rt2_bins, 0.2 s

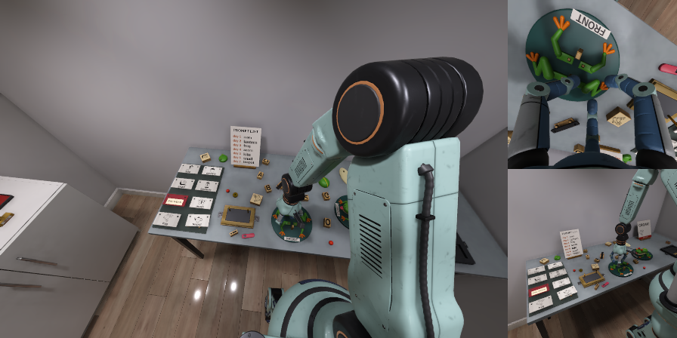R 338 117 72, -1 0 -100, 7 100 0, 43, tips 0 -30 146, 26 15 146, -26 15 146. Base. Camera 42 218 768, 61 7 -79, 11 -99 0

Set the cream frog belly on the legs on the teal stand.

0 129 126 138 128 128 128 134 128 117 128 137 134 128 119 133 128 128 128 128
